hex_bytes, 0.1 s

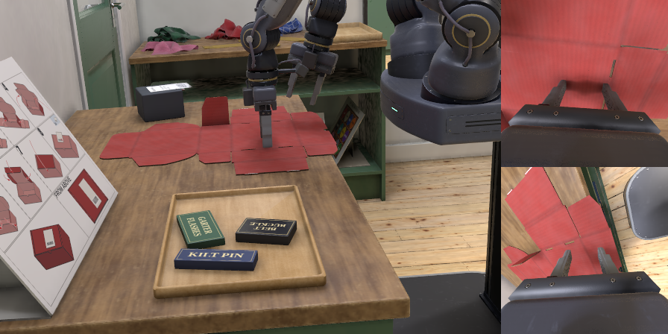R 105 342 1561, -32 95 0, 91 30 -29, 50. L 10 392 1388, 0 100 0, 4 0 -100, 70. Base. Camera 407, -2 31 95, 100 6 0

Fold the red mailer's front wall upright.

7D68957F78687F673B8AA8008008008008008005D1800800800
